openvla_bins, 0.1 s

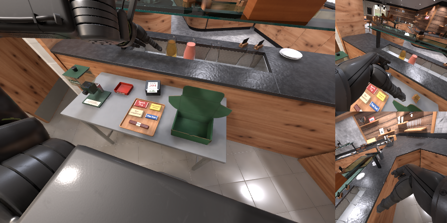R 486 -153 172, 17 -35 92, 96 28 -6, 81, tips 13 -10 103, 18 89 104, 3 90 105, -11 90 102, -24 88 86. L -53 -228 369, 65 3 76, 54 68 -50, 79, tips 13 10 103, 16 -89 104, 3 -73 104, -11 -78 103, -23 -83 88. Base. Head 17 56. Camera 1502, 0 -56 -83

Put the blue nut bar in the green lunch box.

128 128 128 128 128 128 255 128 128 128 128 128 128 128 128 128 128 128 128 128 128 128 128 128 128 128 128 128 192 128 128 128 128 128 128 129 130 123 128 129 116 129 137 111 128 128 128 128 128
